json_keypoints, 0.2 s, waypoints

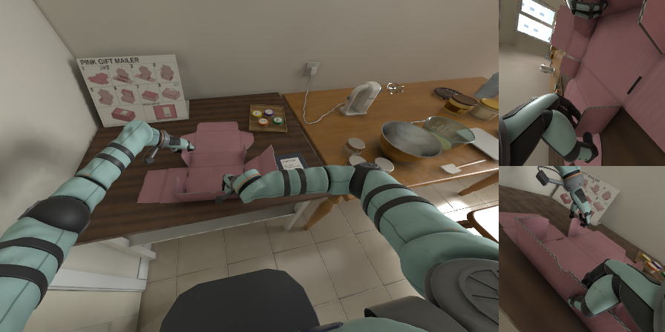R 454 0 37, -6 28 -96, 99 11 -3, 0, tips 16 26 104, 17 35 101, 4 34 101. L 673 145 53, 41 1 -91, -5 100 -1, 13, tips 14 -20 91, 15 -54 92, 5 -36 62. Base. Head -11 43. Camera 153 -16 580, 60 -14 -79, -19 -98 3
{"right": {"points": [461.1, -33.7, 152.1, 444.1, -1.5, 37.3, 464.0, 0.7, 36.7], "thumb": [16.2, 26.3, 103.6], "index": [16.9, 35.0, 101.2], "middle": [3.9, 34.4, 100.8]}, "left": {"points": [623.8, 143.1, 162.1, 672.2, 161.1, 52.5, 673.8, 128.6, 52.7], "thumb": [14.1, -20.2, 90.8], "index": [14.9, -54.4, 91.8], "middle": [5.2, -36.4, 62.4]}, "base": [0.0, 0.0, 0.000], "head": [-0.191, 0.757]}

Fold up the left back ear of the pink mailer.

{"right": {"points": [461.3, -33.2, 140.6, 443.8, -1.8, 25.7, 463.6, 0.4, 25.0], "thumb": [17.7, 61.8, 84.1], "index": [15.3, 20.2, 91.4], "middle": [4.9, 28.6, 97.4]}, "left": {"points": [625.4, 142.3, 161.2, 673.5, 158.4, 51.6, 674.9, 130.7, 51.6], "thumb": [14.4, -22.5, 90.7], "index": [14.9, -49.4, 91.8], "middle": [5.2, -36.4, 62.7]}, "base": [0.1, 0.1, 0.000], "head": [-0.189, 0.757]}
